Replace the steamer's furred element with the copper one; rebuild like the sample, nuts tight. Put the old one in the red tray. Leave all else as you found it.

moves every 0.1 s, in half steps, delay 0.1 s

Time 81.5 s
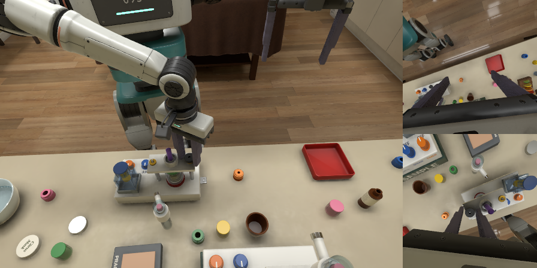C549 R486628336500600500418500557038e419531351 L554578375500600500599500484128e580536441

R500500502500610500500
R500500500500602500500
R500500500500562500500
R500500500500522500500
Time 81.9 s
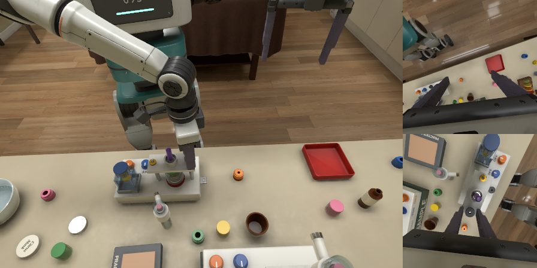C549 R486628336500600500485500599038e421527354 L554578375500600500599500484128e580536441

hold
hold
R500500500500498500482
hold
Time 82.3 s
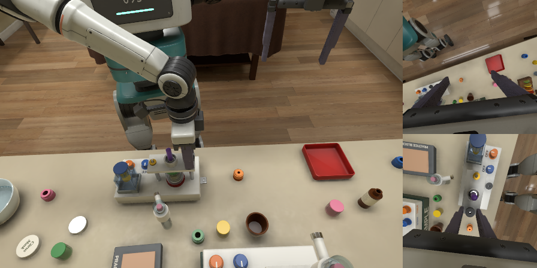C549 R486628336500600500495500600038e422526354 L554578375500600500599500484128e580536441

hold
hold
hold
R500500498500498500500
R500500498500488500490
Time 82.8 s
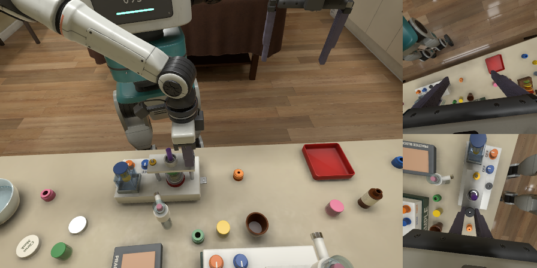C549 R486628336500600500494500600027e421526354 L554578375500600500599500484128e580536441

R500500498500450500500
R500500498500412500500
R500500498500394500500
R500500498500390500500
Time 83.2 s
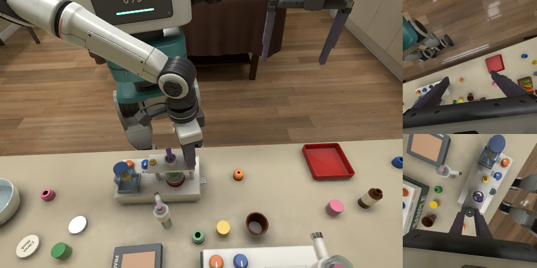C549 R486628336500600500459500591027e420528353 L554578375500600500599500484128e580536441

R500500498500390500500
R500500498500390500500
R500500498500390500500
R500500498500390500500
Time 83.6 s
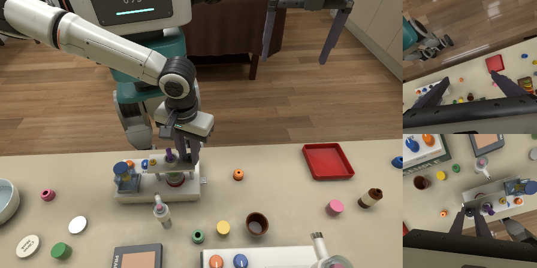C549 R486628336500600500405500531027e418533350 L554578375500600500599500484128e580536441

R500500498500390500500e494510496
R500500498500390500500
R500500498500390500500
R500500498500390500500
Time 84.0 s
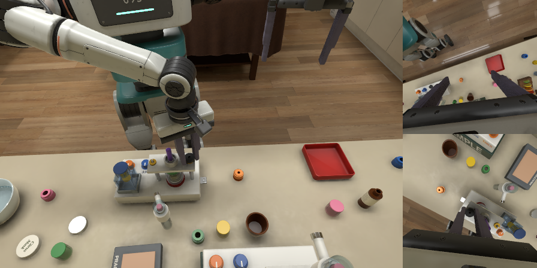C549 R486628336500600500413500450027e416536348 L554578376500600500599500484128e580536441

R500500498500390500500
R500500498500390500500
R500500498500390500500
R500500498500390500500
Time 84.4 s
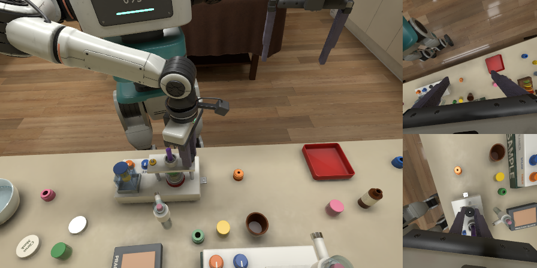C549 R486628336500600500478500402027e415540347 L554578376500600500599500484128e580536441

R498500498500390500500
R498500498500390500500
R500500498500390500500e496508498
R500500498500390500500
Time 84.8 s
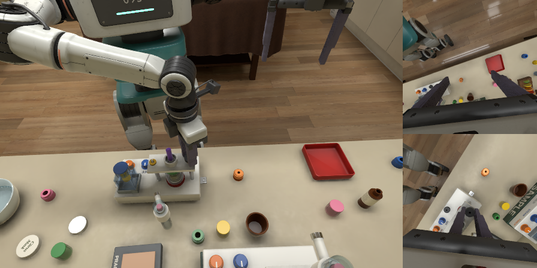C549 R486628336500600500558500418027e414543346 L554578376500600500599500484128e580536441

R500500498500390500500
R500500498500390500500
R500500498500390500500
R500500498500390500500
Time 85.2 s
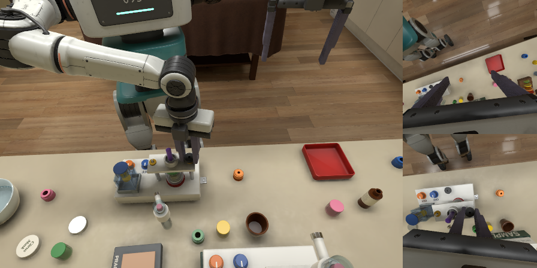C549 R486628336500600500599500488027e413545346 L554578376500600500599500484128e580536441

R500500498500390500500
R500500498500390500500e500500500
R500500498500390500500
R500500498500398500500
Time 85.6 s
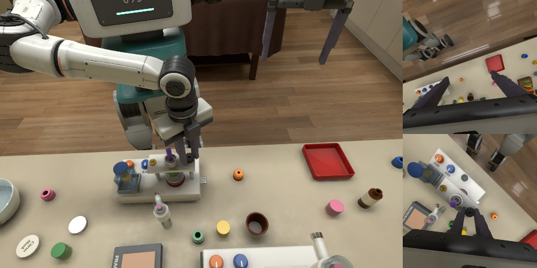C549 R486627336500600500576500565027e413547345 L554578376500600500599500484128e580536441

R500500498500436500500
R500500498500476500500
hold
hold
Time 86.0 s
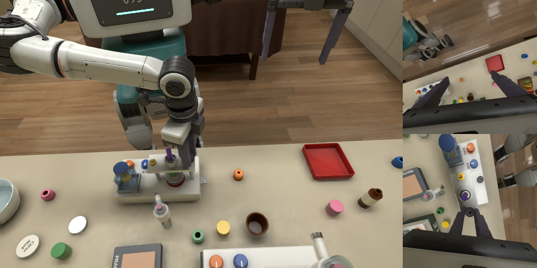C549 R486627336500600500535500594027e413547345 L554578376500600500599500484128e580536441

R500500498500502500511
hold
hold
hold
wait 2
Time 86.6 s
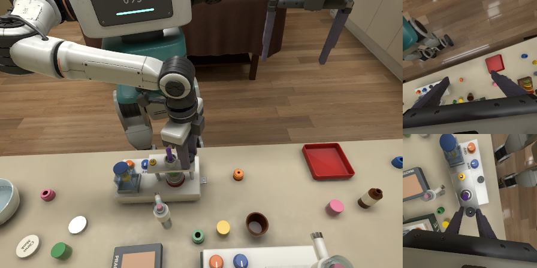C549 R486627335500600500535500594038e413547345 L554578375500600500599500484128e580536441

hold
hold
R500500502500508500500
R500500500500546500500
R500500500500588500500
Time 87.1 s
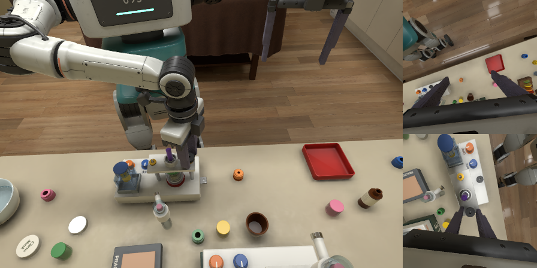C549 R486627336500600500542500591038e413547345 L554578375500600500599500484128e580536441

R500500500500608500500
R500500502500610500500
R500500500500610500500
R500500500500610500500e504490502
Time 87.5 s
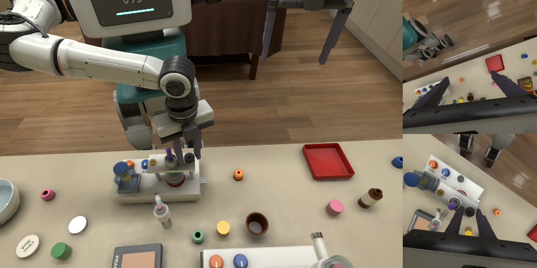C549 R486627336500600500594500534038e413546346 L554578375500600500599500484128e580536441

R500500500500610500500
R500500500500610500500
R500500500500610498500
R500500500500610498500e502484502
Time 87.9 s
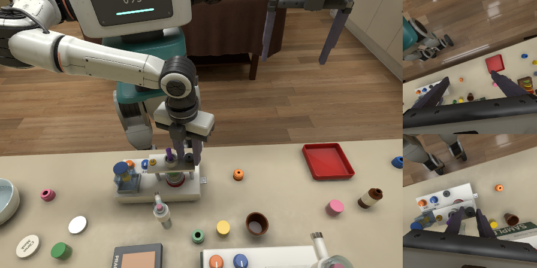C549 R486627336500600500588500453038e414544346 L554578375500600500599500484128e580536441

R500500500500610500500
R502498500500610500500
R500500500500610500500
R500500500500610500500
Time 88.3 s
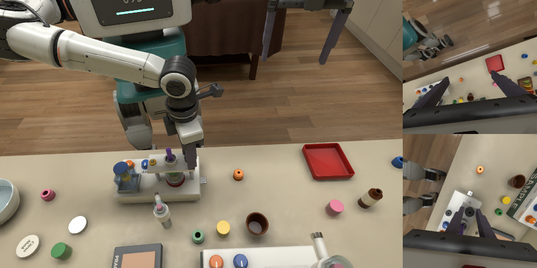C549 R486627336500600500524500403038e415541347 L554578375500600500599500484128e580536441

R500500500500610498500
R500500500500610498500
R500500500500610500500e506478508
R500500500500610500500
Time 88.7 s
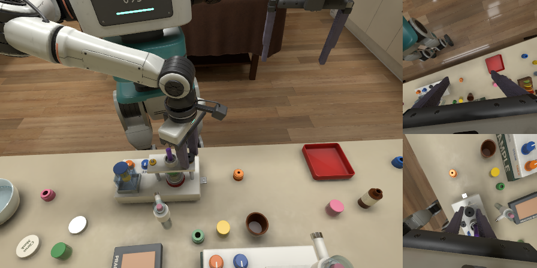C549 R486627336500600500444500417038e415539347 L554578375500600500599500484128e580536441

R500500500500610500500
R500500500500608500500
R500500500500608500500
R500500500500610500500
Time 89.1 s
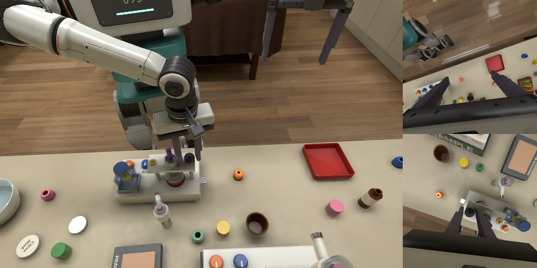C549 R486628336500600500401500485038e417535349 L554578375500600500599500484128e580536441

R500500500500610500500
R500500500500610500500
R500498500500610500500
R500500500500610500500
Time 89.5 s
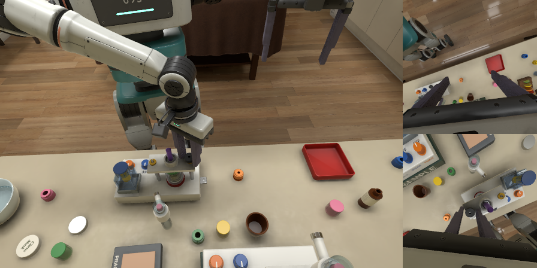C549 R486627336500600500423500563038e418532351 L554578375500600500599500484128e580536441

R500500500500610500500
R500500500500602500500e516480514
R500500500500564500500
hold
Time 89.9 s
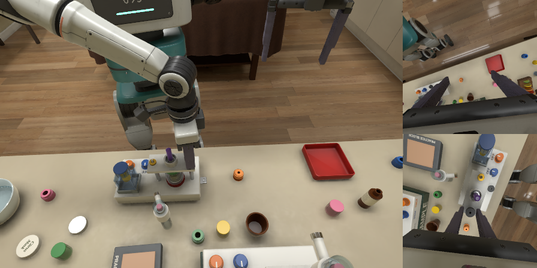C549 R486627336500600500488500599038e421527353 L554578375500600500599500484128e580536441

hold
hold
R500498500500500500483
hold
R500500500
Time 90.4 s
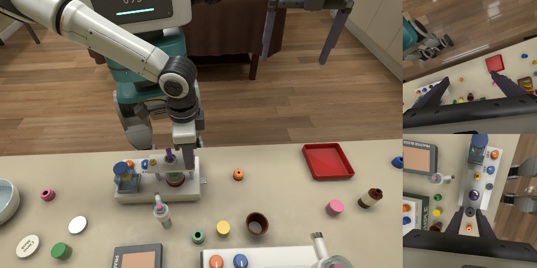C549 R486627336500600500492500600038e421527354 L554578375500600500599500484128e580536441

hold
hold
hold
hold
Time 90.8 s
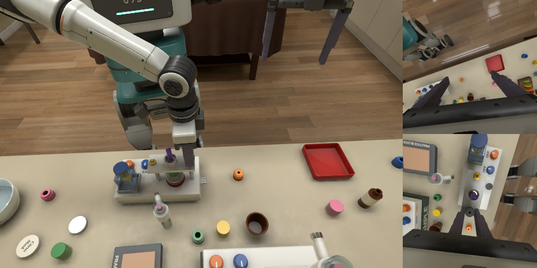C549 R486627336500600500492500600027e421527354 L554578376500600500599500484128e580536441

hold
R500500498500500500490
hold
R500500498500474500500
R500500498500430500500
R500500498500400500500
R500500498500390500500
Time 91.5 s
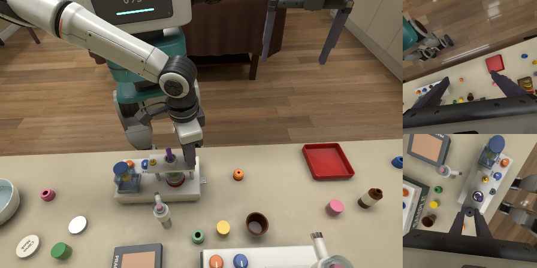C549 R486627336500600500459500591027e420528353 L554578376500600500599500484128e580536441

R500500498500390500500
R500500498500390500500
R500500498500390500500
R500500498500390500500
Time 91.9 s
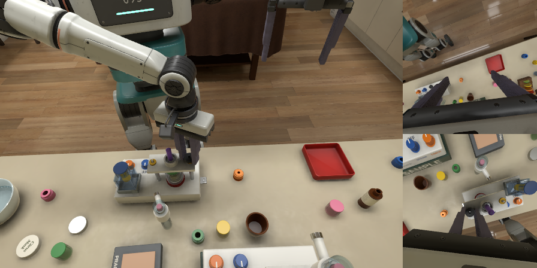C549 R486627336500600500405500531027e418533350 L554578376500600500599500484128e580536441

R500500498500390500500
R500500498500390500500
R500500498500390500500e494510496
R500500498500390500500
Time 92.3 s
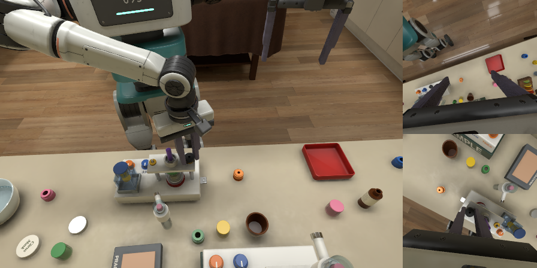C549 R486627336500600500413500450027e416537348 L554578375500600500599500484128e580536441

R500500498500390500500
R500500498500390500500
R500500498500390500500
R500500498500388500500
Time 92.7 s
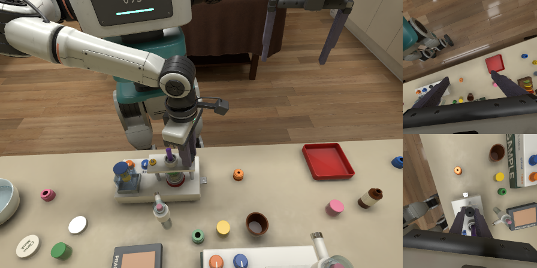C549 R486627336500600500478500402027e415540347 L554578375500600500599500484128e580536441

R500500498500390500500
R500500498500390500500
R500500498500390500500
R500500498500390500500
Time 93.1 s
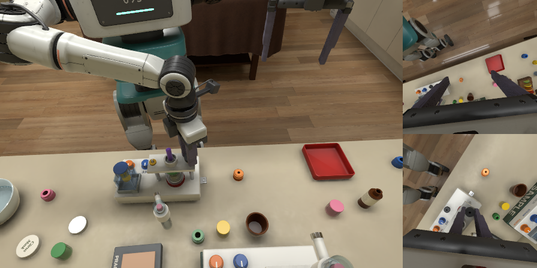C549 R486627336500600500558500419027e414543346 L554578376500600500599500484128e580536441

R500500498500390500500e498502500
R500500498500390500500
R500500498500390500500
R500500498500390500500
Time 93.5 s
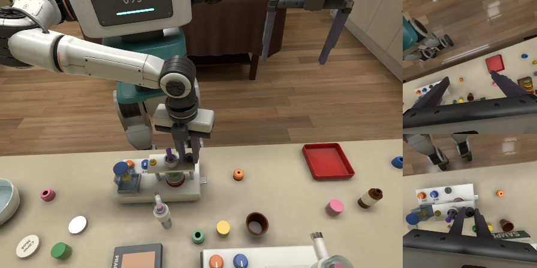C549 R486627336500600500599500488027e414544346 L554578376500600500599500484128e580536441

R500500498500390500500
R500500498500390500500
R500500498500390500500
R500500498500390500500
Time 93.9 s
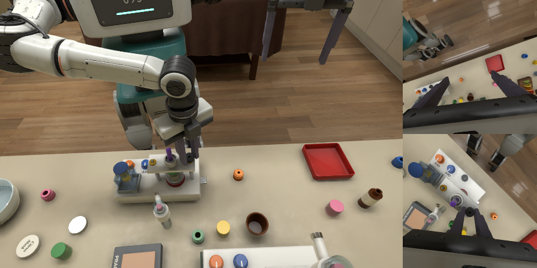C549 R486627336500600500575500566027e413547346 L554578376500600500599500484128e580536441

R500500498500414500500
R500500498500458500500
hold
hold
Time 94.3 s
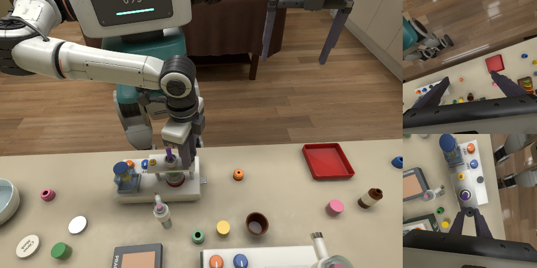C549 R486627336500600500535500594027e413548345 L554578376500600500599500484128e580536441

R500500498500502500511
hold
hold
hold
hold
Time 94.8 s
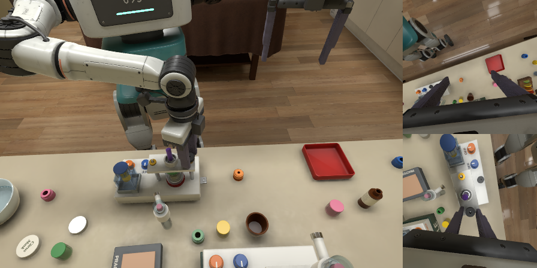C549 R486627335500600500535500594038e413548345 L554578375500600500599500484128e580536441

R500500502500500500500
R500500502500506500500
R500500500500540500500
R500500500500578500500e500486502
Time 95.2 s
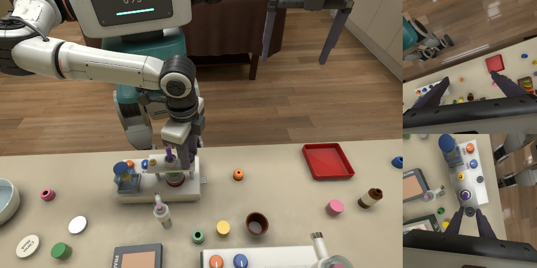C549 R486627336500600500541500591038e413548345 L554578375500600500599500484128e580536441

R500500500500600500500
R500500502500608500500
R500500502500610500500
R500500500500608500500
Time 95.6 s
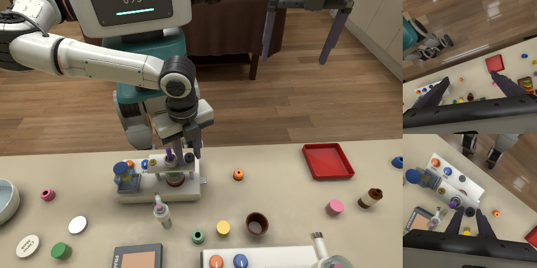C549 R486627336500600500592500539038e413546346 L554578375500600500599500484128e580536441

R500500500500610500500
R500500500500610498500
R502500500500610498500
R500500500500610500500
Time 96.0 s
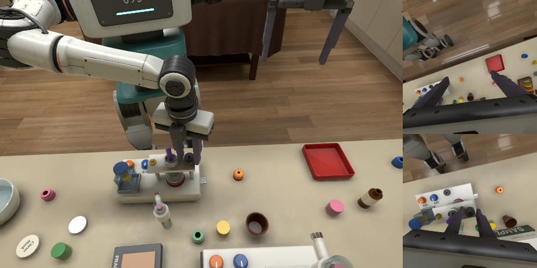C549 R486627336500600500591500458038e413544346 L554578375500600500599500484128e580536441

R500500500500610500500e506482504
R500500500500610500500
R500500500500610500500
R500500500500610500500
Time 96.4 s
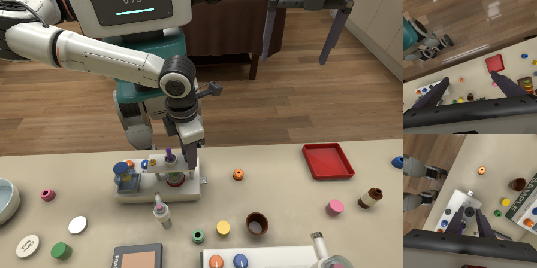C549 R486627336500600500530500405038e414541347 L554578375500600500599500484128e580536441

R500498500500610500500
R500500500500610500500
R500500500500610500500
R500500500500610500500
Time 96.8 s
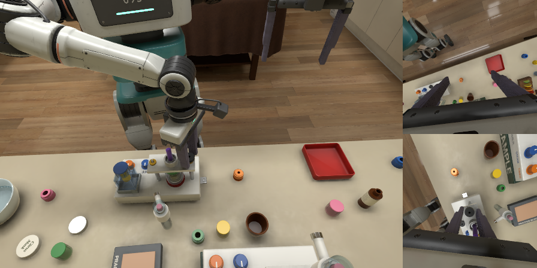C549 R486627336500600500449500414038e415539347 L554578375500600500599500484128e580536441

R500500500500610500500
R500500500500610500500e508478508
R500500500500610500500
R500500500498610500500
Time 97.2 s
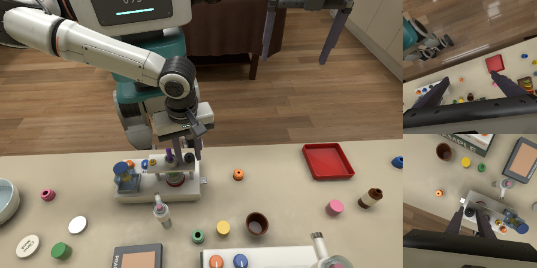C549 R486627336500600500402500480038e416536348 L554578375500600500599500484128e580536441

R500500500500610500500
R500500500500602500500
R500500500500562500500
R500500502500522500500
